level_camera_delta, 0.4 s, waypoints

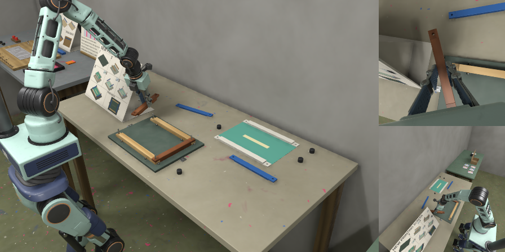R -237 773 1497, 11 93 36, 90 6 -42, 23. Base. Camera 879, -2 52 85, 100 4 0

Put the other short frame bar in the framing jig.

R461511425497540496478 B500500500
